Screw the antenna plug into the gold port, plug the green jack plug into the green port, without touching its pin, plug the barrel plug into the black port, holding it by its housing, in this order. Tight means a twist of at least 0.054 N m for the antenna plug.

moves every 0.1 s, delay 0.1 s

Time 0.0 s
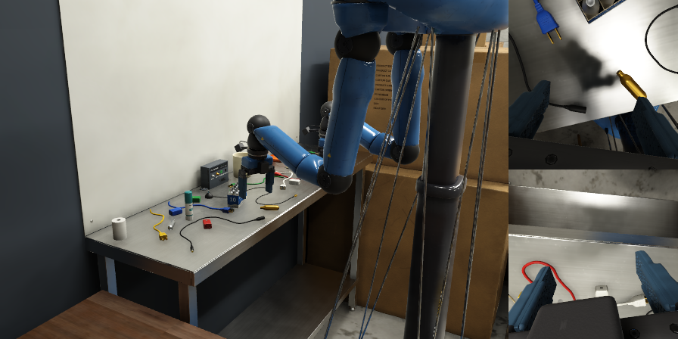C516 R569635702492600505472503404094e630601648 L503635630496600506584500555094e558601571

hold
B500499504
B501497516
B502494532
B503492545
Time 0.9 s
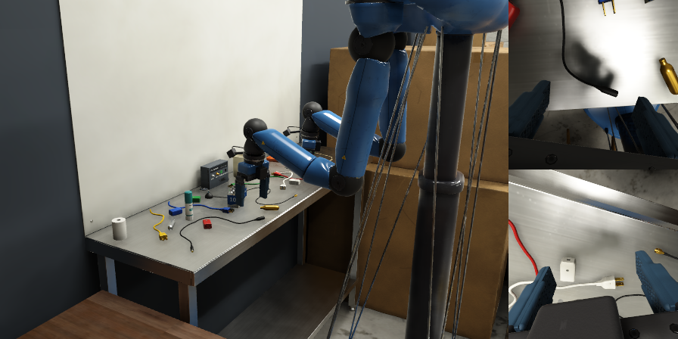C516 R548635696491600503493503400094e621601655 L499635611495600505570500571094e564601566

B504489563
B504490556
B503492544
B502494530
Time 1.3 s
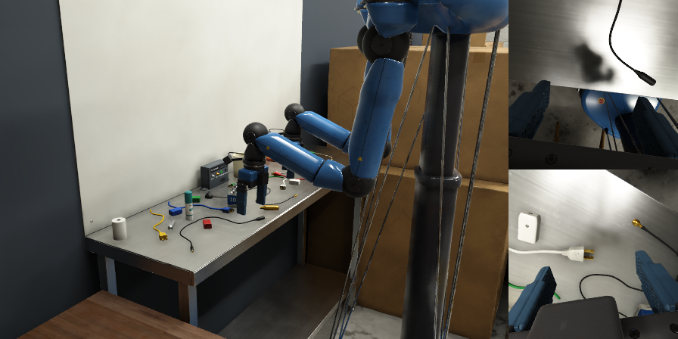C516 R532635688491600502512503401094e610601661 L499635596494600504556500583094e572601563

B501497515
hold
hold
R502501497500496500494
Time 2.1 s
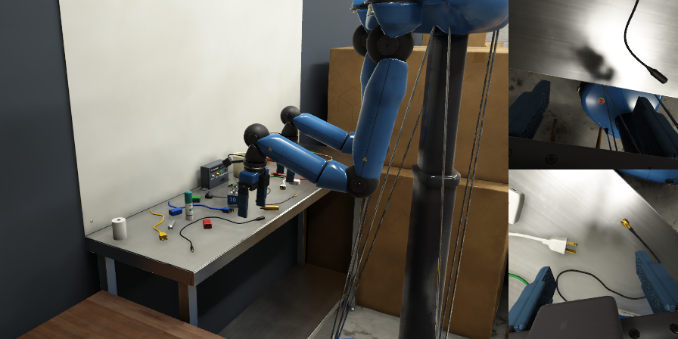C516 R531637682493600501533503406089e609601662 L499635592494600504552500585094e574601563

R513510480500473497460
R513510481501474497470
R511509483501476497477
R508507487500482497500
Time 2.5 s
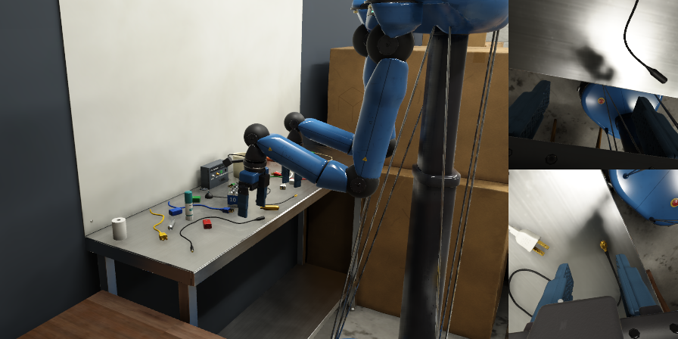C516 R537641674498600500568502427044e615600663 L499635592494600504552500585094e574601563

R505504492500489498500
hold
R501500499499499500500
hold
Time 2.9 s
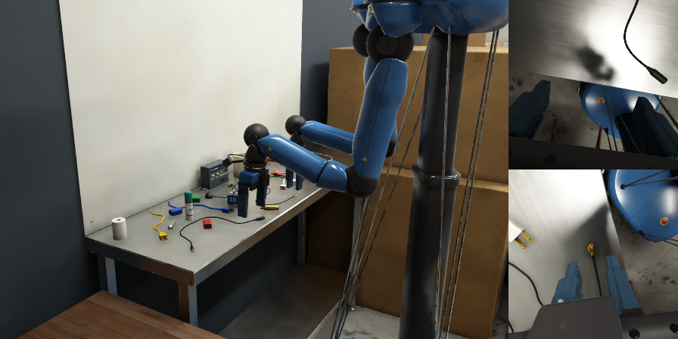C516 R538643671500600500578500437031e617600664 L499635592494600504552500585094e574601563

hold
R500504501500500500494
R500508502500500500486
R501513502
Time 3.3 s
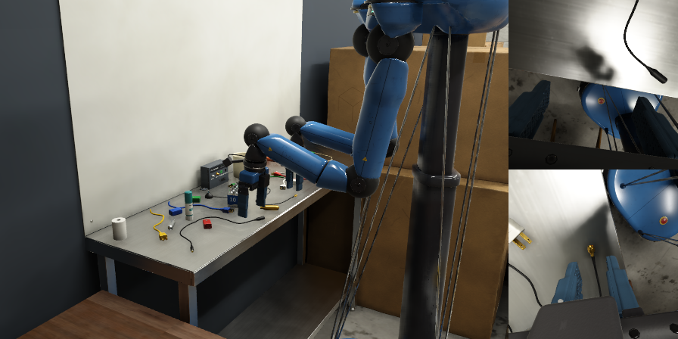C516 R539644671500600500578500438031e617600664 L499635592494600504552500585094e574601563

R501516502
R501514501
R501510500
R500507500
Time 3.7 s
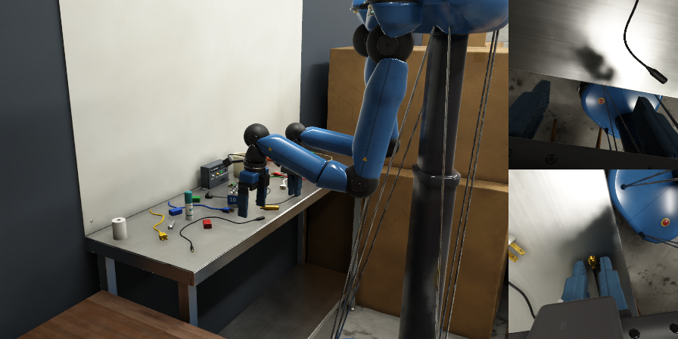C516 R539650672500600500578500438017e618599663 L499635592494600504552500585094e574601563

R500504500
hold
R500500500
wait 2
R500501500
hold
R500503500
R500504500
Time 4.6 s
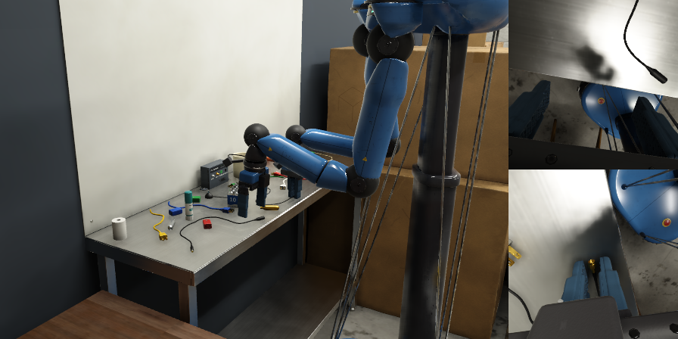C516 R539652672500600500578500438017e618599663 L499635592494600504552500585094e574601563

R500500500
hold
hold
hold
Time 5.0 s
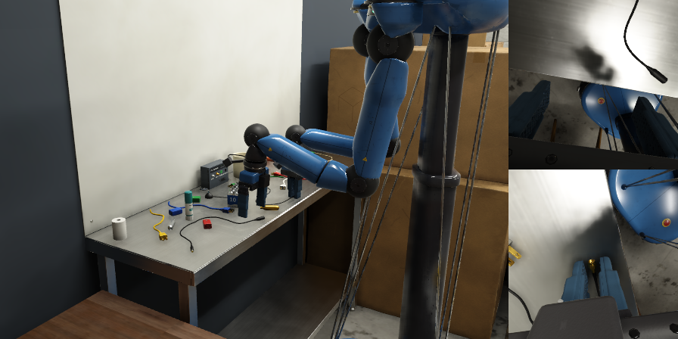C516 R539652672500600500578500438017e618599663 L499635592494600504552500585094e574601563

hold
hold
R499500500500499500483
hold
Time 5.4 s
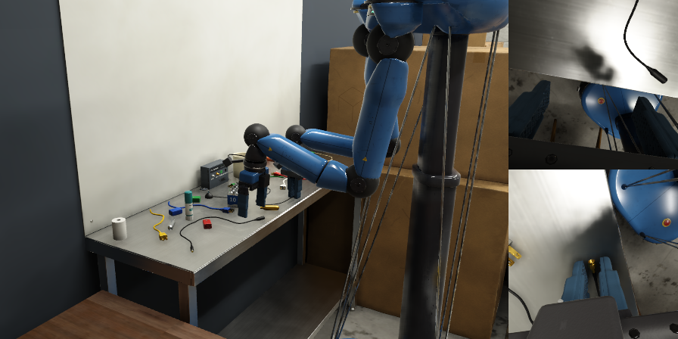C516 R539652672500600500578500438017e618599663 L499635592494600504552500585094e574601563

hold
hold
hold
hold
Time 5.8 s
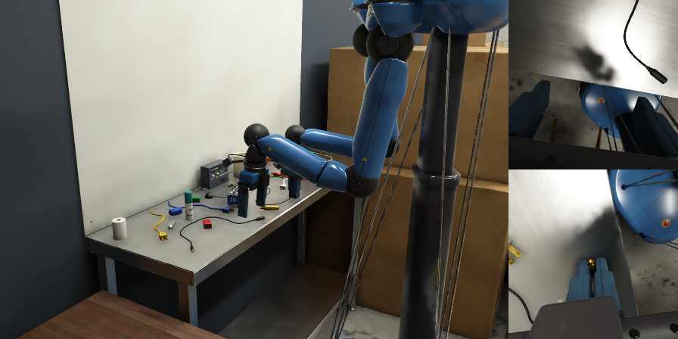C516 R539652672500600500579500438009e618599663 L499635592494600504552500585094e574601563

hold
R500493500
R499484501501499502500
R494473503502493506500
R489464505503486511500
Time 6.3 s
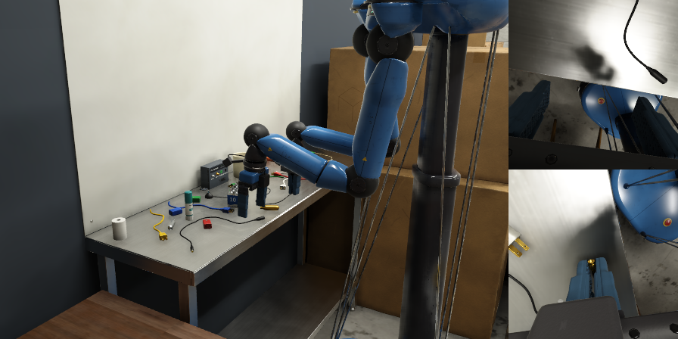C516 R538647672497600501580503440008e618599663 L499635592494600504552500585094e574601563

R483462508505480513500
R478465511507476512500
R473470513508474510500
R471475514508473507500
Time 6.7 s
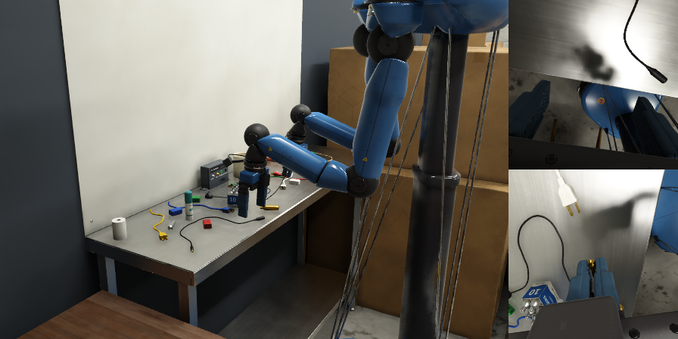C516 R530631676478597505593522470008e618599663 L500635592493600504552500585094e574601563

R470480515509472504500
R469483516509472502500
R470486516509473500500
R470488516510473499500
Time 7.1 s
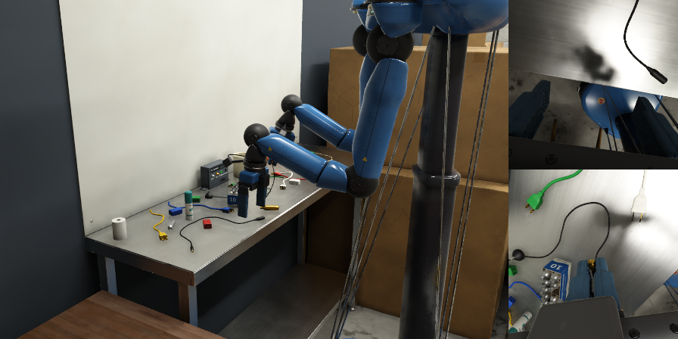C516 R516622683470595506595529514008e606601664 L499635592494600504552500585094e574601563

R469491517511473498500
R468492518511473497500
R467493519512473497500
R465495520513474498500
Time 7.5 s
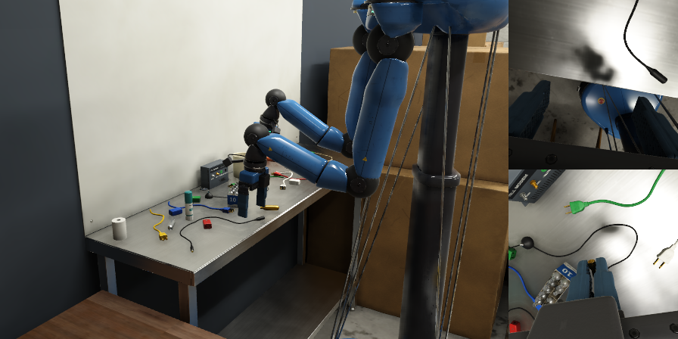C516 R502618690471595509581519556008e589601667 L499635592493600504552500585094e574601563

R463496520513476498500
R464497520513479499500
R473498515511485500500
R483498510507491500500
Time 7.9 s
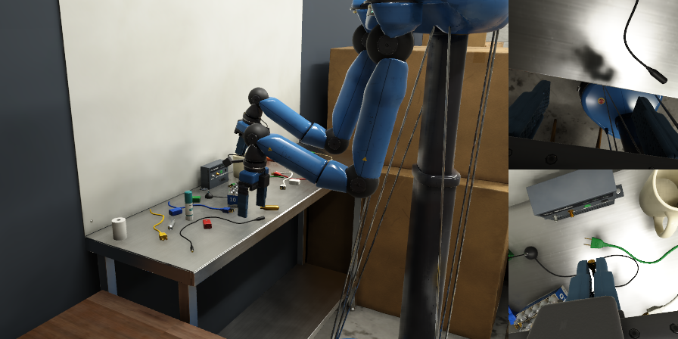C516 R486617699469594517557504582008e575598671 L499635592494600504552500585094e574601563

R492499505503496500500
R498499501501499500500
hold
hold
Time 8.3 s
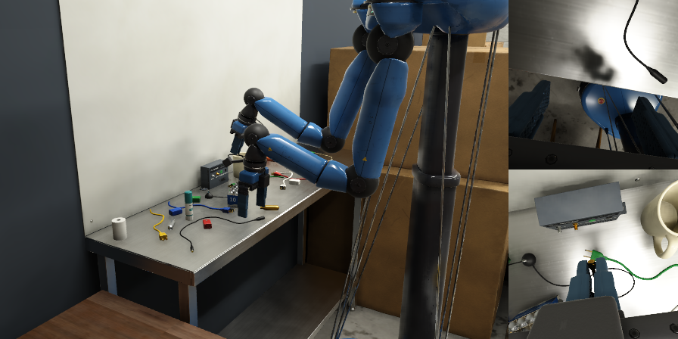C516 R483617701468593520552500585008e571597672 L499635592494600504552500585094e574601563

R500500500
hold
R498503500500500499500
R496507499501500497500
